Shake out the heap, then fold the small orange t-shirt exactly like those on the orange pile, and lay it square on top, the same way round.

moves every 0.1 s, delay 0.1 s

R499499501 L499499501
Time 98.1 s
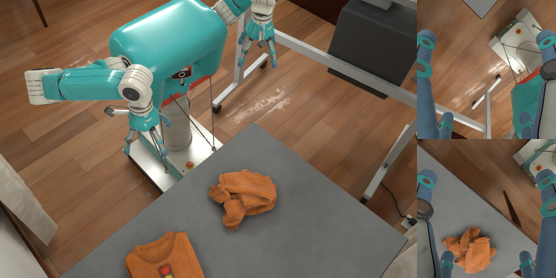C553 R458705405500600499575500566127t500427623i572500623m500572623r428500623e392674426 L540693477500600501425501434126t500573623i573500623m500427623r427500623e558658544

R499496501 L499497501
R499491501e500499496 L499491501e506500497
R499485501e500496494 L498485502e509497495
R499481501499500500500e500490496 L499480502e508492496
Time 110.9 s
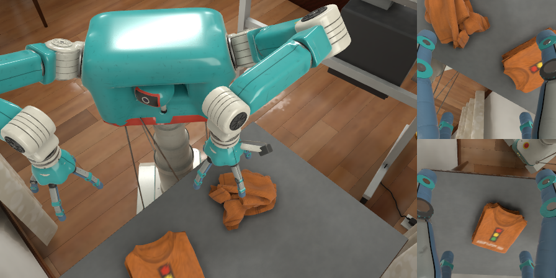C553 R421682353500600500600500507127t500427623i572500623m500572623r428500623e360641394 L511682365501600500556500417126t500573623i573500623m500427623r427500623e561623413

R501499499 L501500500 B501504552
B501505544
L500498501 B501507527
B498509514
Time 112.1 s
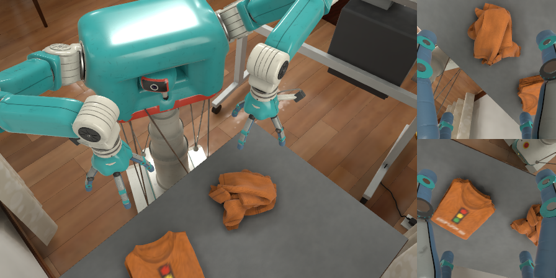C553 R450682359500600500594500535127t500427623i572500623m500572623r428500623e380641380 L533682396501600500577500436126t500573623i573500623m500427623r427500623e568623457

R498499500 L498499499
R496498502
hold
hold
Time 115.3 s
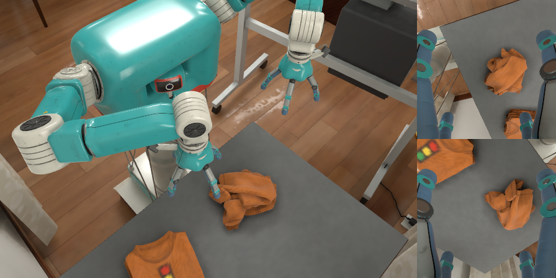C553 R492682362500600500575500566127t500427623i574500623m500572623r426500623e421641356 L556682426500600501595500469126t500573623i573500623m500427623r427500623e567623497

Ri513500492r487500492
Ri511500492r489500492
Ri508500493r492500494
Ri508500494r492500494
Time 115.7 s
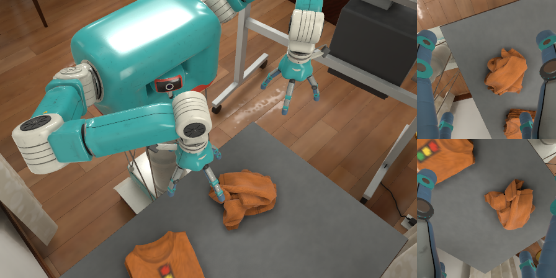C553 R492682362500600500575500566127t500427623i590500614m500572623r410500614e421641356 L556682426500600501595500469126t500573623i573500623m500427623r427500623e566623497

hold
Rt500502500m500499500
R501499503500497500500t500510500m500490500
R503499507500494500500t500512500m500488500
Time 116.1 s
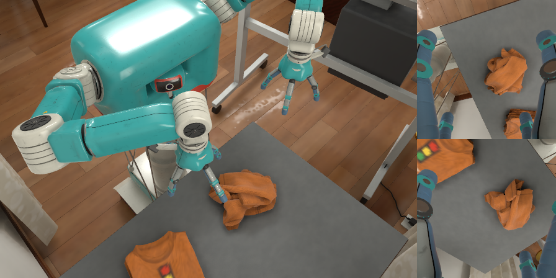C553 R492682362500600500574500567127t500429623i596500608m500571623r404500609e421641356 L556682426500600501595500469126t500573623i573500623m500427623r427500623e566623497

R504500510500491500500t500511500m500489500
R505501511500490500500t500508499m500490499
R505502511500490500500t500506500m500489500
R505502511500489500500t500505500m500489500
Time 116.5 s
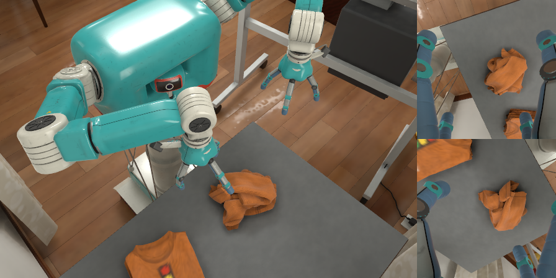C553 R495683366500600500565500576100t500443623i596500608m500556623r404500609e423642356 L556682426501600501595500469126t500573623i573500623m500427623r427500623e566623497

R505503511500488500500t500505500m500488500
R505504511500488500500t500506500m500489500
R505505511500488500500t500508500m500488500
R505506511500488499500t500508500m500489500
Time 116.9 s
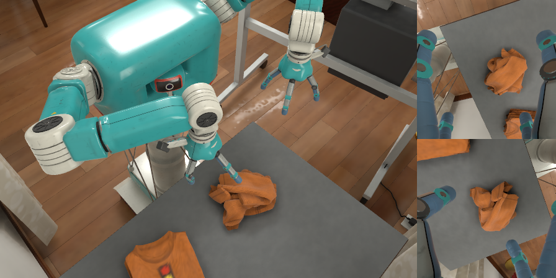C553 R497685370500600501550500586080t500450623i596500608m500543623r404500609e426643356 L556682426501600501595500469126t500573623i573500623m500427623r427500623e566623497

R505508511500488499500t500508500m500495500
R505509510500487500500t500508500m500496500
R505510510500486500500t500501500m500496499
R505511510500486500500t500511497i498500501m500481494r501500501
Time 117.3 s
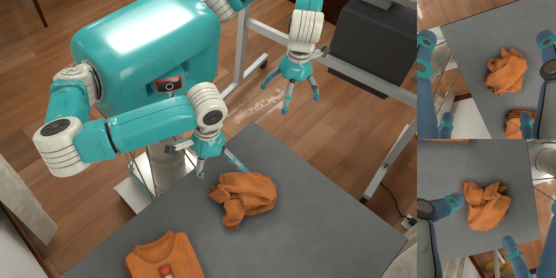C553 R500689374500600501533500594062t500460623i596500608m500535623r404500609e429645356 L556682426501600501595500469126t500573623i573500623m500427623r427500623e566623497

R504512510499486500500t500505500i500500499m500499500r500500499
R504513509500487500500t500504500i501500499
R504514509500486500500t500501501
R504514508500486499500r498500498
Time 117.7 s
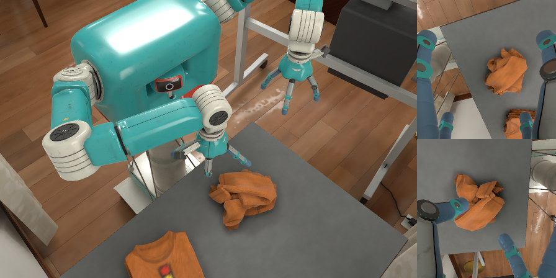C553 R502695378500600500513500599052t500466623i596500608m500531623r406500611e433648356 L556682426501600501595500469126t500573623i573500623m500427623r427500623e566623497

R504515508500486499500r498500498
R504516507500486500500r498500498
R503516506500486500500
R503516506500486500500r498500498
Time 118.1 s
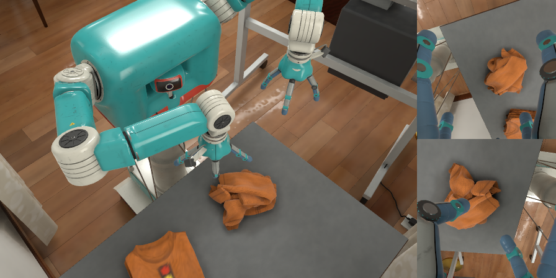C553 R504703381500600500491500600053t500467623i597500608m500533623r408500612e436652355 L556682426500600501595500469126t500573623i573500623m500427623r427500623e566623497

R503516506500486500500r498500498
R502516505500487500500r498500498
R502515503500487500500r498500498
R502515503500487499500
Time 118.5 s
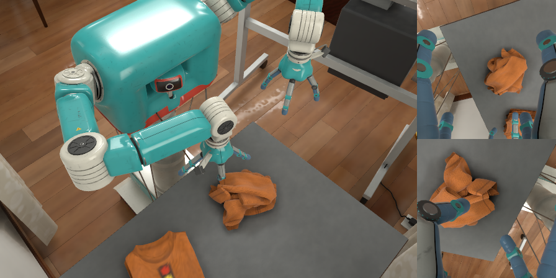C553 R505710383500600500471500596053t500467623i597500608m500533623r409500613e438656355 L556682426500600501595500469126t500573623i573500623m500427623r427500623e566623497

R502517503500488499500
R501518503500488500500r496500497
R501519503500489500500
R501521503500489500500
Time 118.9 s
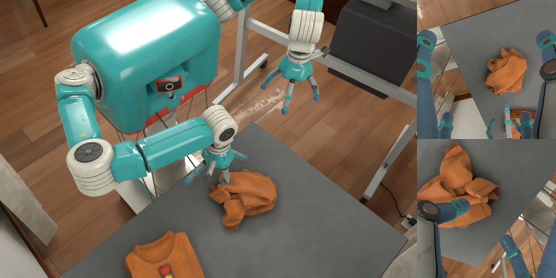C553 R506718384500600500453500588053t500467623i597500608m500533623r409500613e440661354 L556682426500600501595500469126t500573623i573500623m500427623r427500623e566623497

R501521502499489500500r497500497
R501521501500490499500r497500497
R500520501500491499500r497500497
R500519501500491500500r498500498
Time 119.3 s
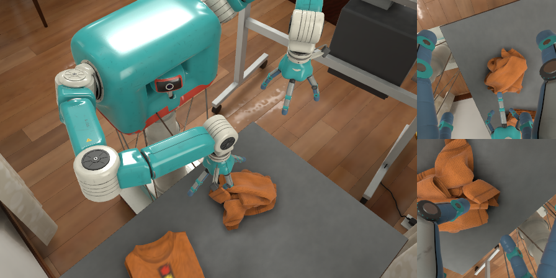C553 R507728385500600500440500580053t500467623i597500608m500533623r407500612e441667354 L556682426500600501595500469126t500573623i573500623m500427623r427500623e566623497

R500513501500493500500
hold
R499499501r496500496
hold
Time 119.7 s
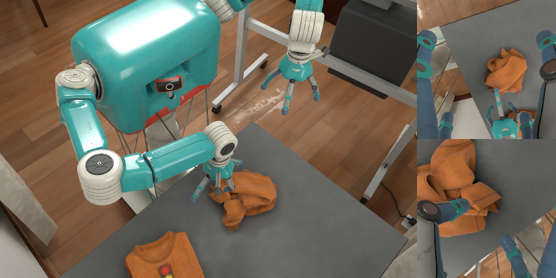C553 R507733385500600500434500575053t500467623i597500608m500533623r408500612e442670354 L556682426500600501595500469126t500573623i573500623m500427623r427500623e566623497

hold
R499503500
R499509500
R499514501
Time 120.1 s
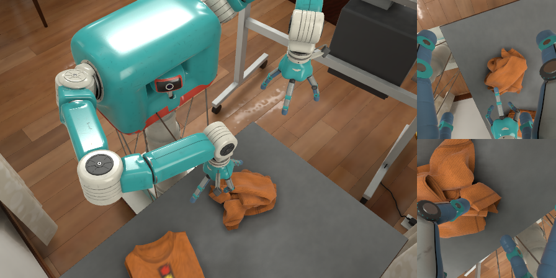C553 R507734385500600500434500575053t500467623i597500608m500533623r408500612e442671353 L556682426500600501595500469126t500573623i573500623m500427623r427500623e566623497

R500517501
R499519501e503507501
R499519501e503508501
R499519501
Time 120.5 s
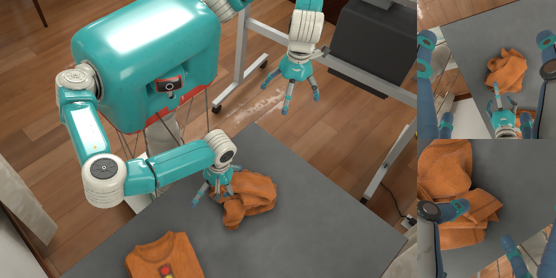C553 R507742385500600500434500575053t500467623i597500608m500533623r408500612e442674354 L556682426500600501595500469126t500573623i573500623m500427623r427500623e566623497

R499520501
R499519501
R499518501
R499517501
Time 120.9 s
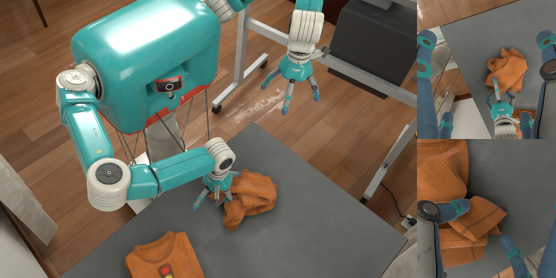C553 R507751385500600500434500575053t500467623i597500608m500533623r408500612e443679354 L556682426500600501595500469126t500573623i573500623m500427623r427500623e566623497

R499515500
R499509500
R499503501
hold
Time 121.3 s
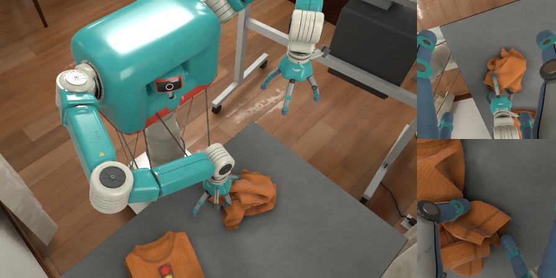C553 R507757385500600500434500575053t500467623i597500608m500533623r408500612e443683354 L556682426500600501595500469126t500573623i573500623m500427623r427500623e566623497

Rr498500498
hold
Rt500501500m500498500r496500496
Rt500505500m500495500
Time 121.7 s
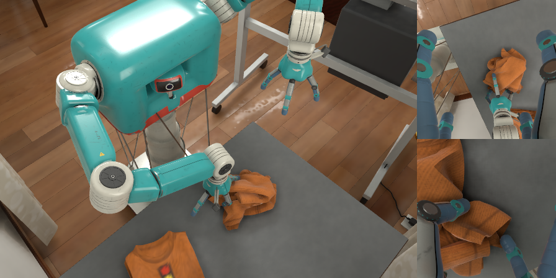C553 R507757385500600500434500575053t500467623i597500608m500533623r408500613e443683354 L556682426500600501595500469126t500573623i573500623m500427623r427500623e566623497

Rm500495500
Rt500505500m500495500
Rt500505500m500495500
Rt500504500m500495500
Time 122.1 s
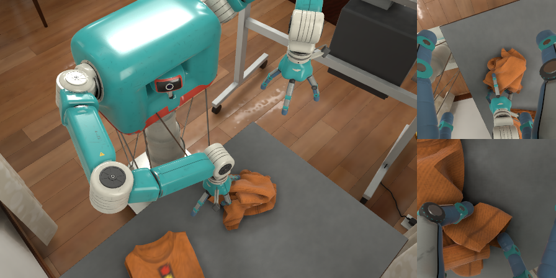C553 R507757385500600500434500575042t500473623i597500608m500527623r407500612e443683354 L556682426500600501595500469126t500573623i573500623m500427623r427500623e566623497

Rt500505500m500495500
Rt500504500m500495500
Rt500505500m500495500
Rt500505500m500495500
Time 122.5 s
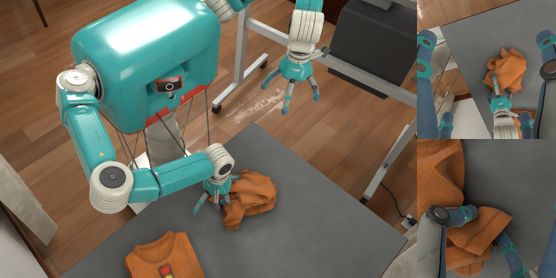C553 R507757385500600500434500575031t500478623i597500608m500522623r407500612e443683354 L556682426500600501595500469126t500573623i573500623m500427623r427500623e566623497

Rt500505500m500494500
Rt500505500m500494500
Rt500505500m500494500
Rt500505500m500494500
